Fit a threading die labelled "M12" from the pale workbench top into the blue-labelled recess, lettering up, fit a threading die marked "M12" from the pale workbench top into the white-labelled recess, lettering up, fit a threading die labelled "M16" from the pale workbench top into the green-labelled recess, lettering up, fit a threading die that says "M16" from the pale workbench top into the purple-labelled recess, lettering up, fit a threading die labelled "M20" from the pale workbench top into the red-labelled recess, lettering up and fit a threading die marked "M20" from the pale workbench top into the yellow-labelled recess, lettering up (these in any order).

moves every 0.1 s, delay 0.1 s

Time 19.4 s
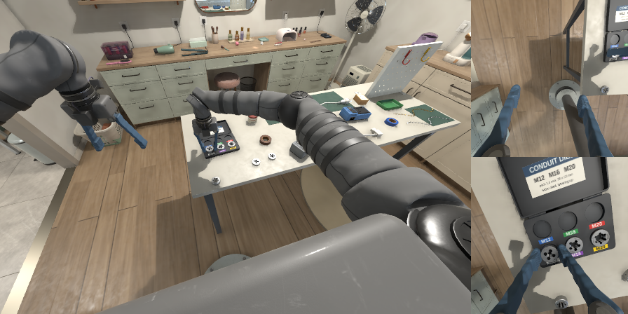C552 R468646376500600500598500520037e542566339 L407597336500600500600500507124e363552268

hold
hold
R500501500
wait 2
R500500500500500500510
R500499500500500500506
hold
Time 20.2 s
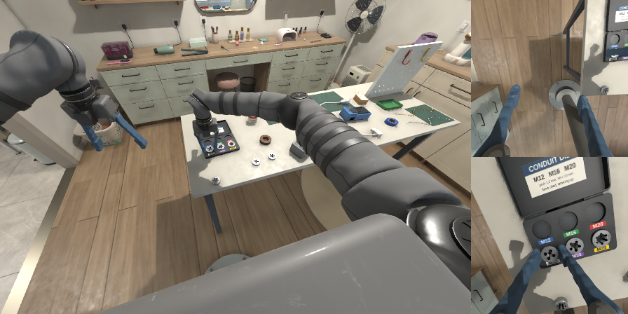C552 R468647376500600500598500520037e542566339 L407597337500600500600500507124e363552268

hold
hold
hold
hold
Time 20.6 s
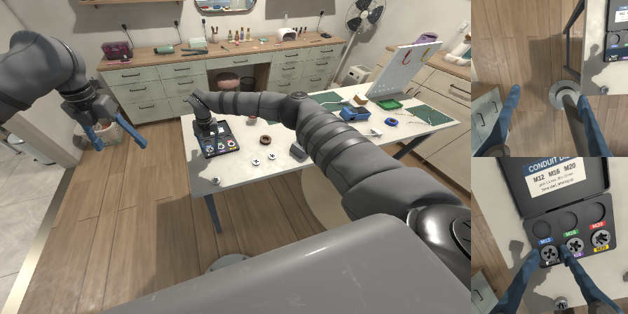C552 R468646376500600500598500520043e542566339 L407597336500600500600500507124e363552268

hold
R500493500
R501487498500500500511
R504479488500501500500
R507477474500503500500e521490504
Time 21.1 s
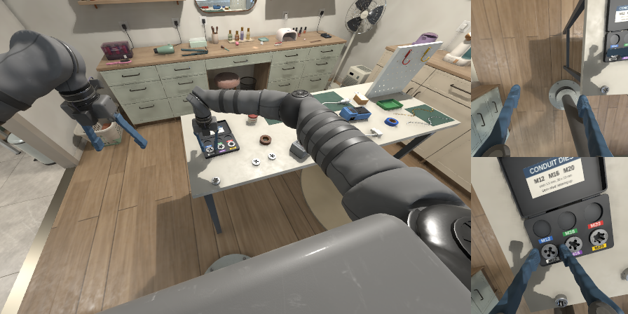C552 R468644376500600500598500520043e542565340 L407597336500600500600500507124e363552268

R511481458500504500500e529494504
R513488447499505500500e531499502
R515494440499505500500e530502501
R515499438499505500500e526505500
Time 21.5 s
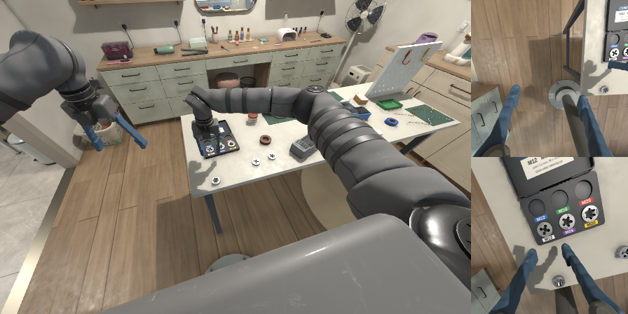C552 R472638362500600501599500515054e551562341 L407597336500600500600500507124e363552268

R516502437499505499500e522508499
R515505439499505499500
R513511449499505499500
R509515463499504500500
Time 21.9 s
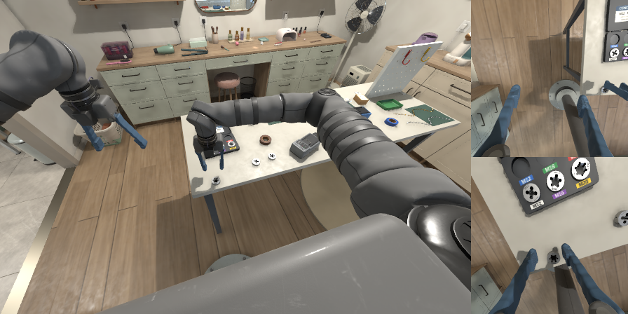C552 R477638341500600501600500509054e559565340 L407597336500600500600500507124e363552268

R505513479
hold
hold
hold
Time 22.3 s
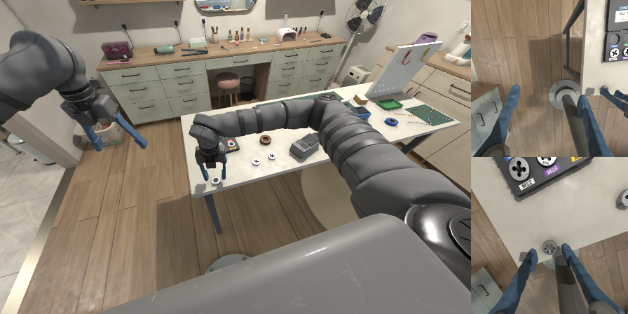C552 R478642334500600501600500507054e561568340 L407597336500600500600500507124e363552268

hold
R500508500
R500516500
R500521500
R500519500
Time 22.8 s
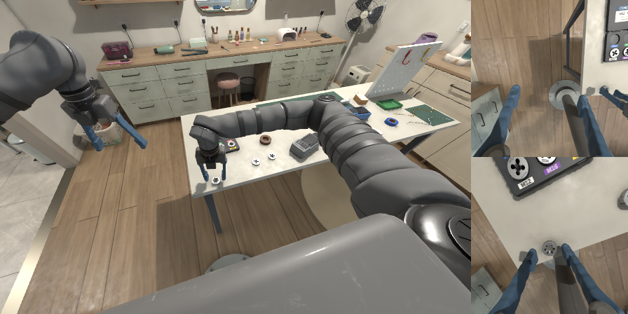C552 R478644334500600500600500507054e561569340 L407597337500600500600500507124e363552268

R499513500
R500508500
R500504500
hold
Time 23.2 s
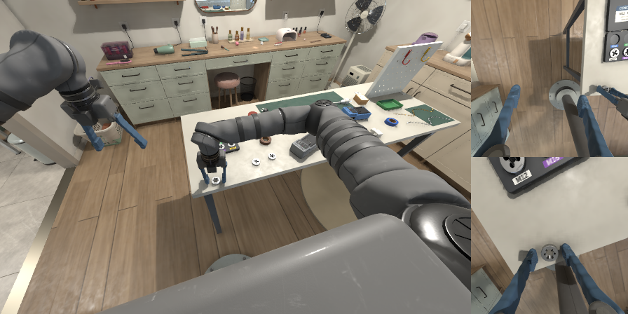C552 R478649334500600500600500507054e561572339 L407597337500600500600500507124e363552268

hold
R500500500500500500475
hold
hold
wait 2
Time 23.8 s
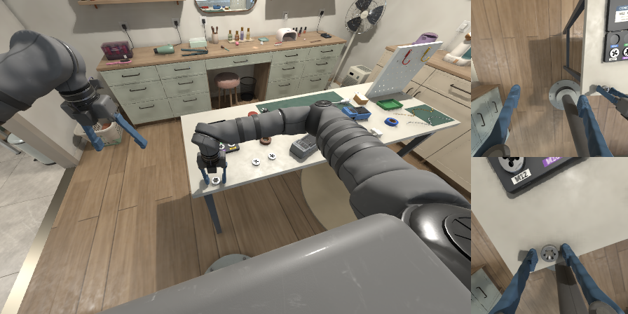C552 R478650334500600500600500507049e561572339 L407597336500600500600500507124e363552268

hold
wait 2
R500494500500500500491
R500486502
R502475511
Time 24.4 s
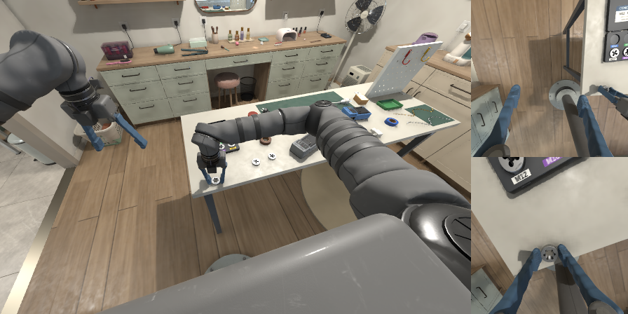C552 R478649334500600500600500507037e561572339 L407597337500600500600500507124e363552268

R504470523
R507473540e508482503
R509482553e508486502
R511491562e505491501
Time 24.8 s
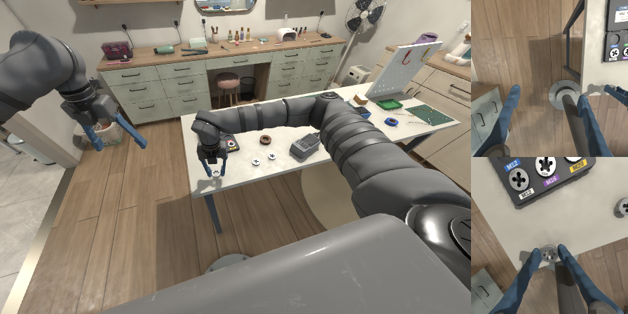C552 R479641340500600500600500507037e563566340 L407597336500600500600500507124e363552268

R512496566
R512498566
R512499566
R512500566
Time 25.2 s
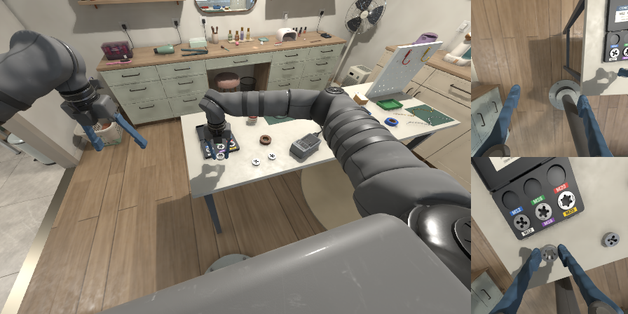C552 R483639361500600499600500507037e564563340 L407597336500600500600500507124e363552268

R512500566
R511502565
R511506562
R509512549
